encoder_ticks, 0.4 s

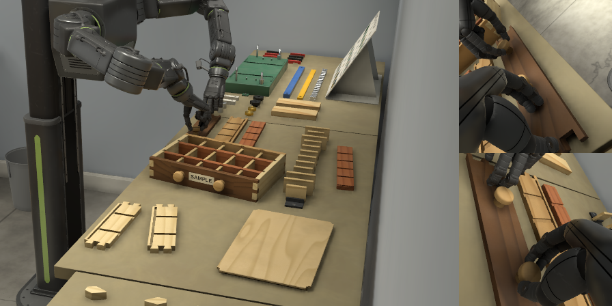R joints 86 44 -110 135 38 -57 66, 378 -52 38, -2 -1 -100, 75 66 -2, 19, tips 13 24 104, 20 56 105, 5 56 105, -8 35 47, -18 35 43. L joints 99 53 -124 122 99 -34 -33, 378 120 26, 0 6 -100, 0 100 6, 39, tips 13 -13 105, 20 -66 106, 6 -65 105, -8 -34 55, -18 -32 50. Torso joints 721. Base. Camera 883 -1866 720, -20 91 -38, 97 23 4
3022,2554,800,3588,2481,1396,2795,19,13,24,104,20,56,105,5,56,105,-8,35,47,-18,35,43,3176,2653,637,3442,3176,1657,1670,39,13,-13,105,20,-66,106,6,-65,105,-8,-34,55,-18,-32,50,721,0,0,2048

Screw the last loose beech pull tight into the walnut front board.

3135,2356,683,3595,2476,1113,3384,3,16,48,94,18,41,100,4,41,99,-8,36,46,-18,35,43,3175,2645,630,3437,3162,1657,1681,40,13,-13,105,20,-67,106,5,-65,106,-8,-34,55,-18,-32,50,720,0,0,2048
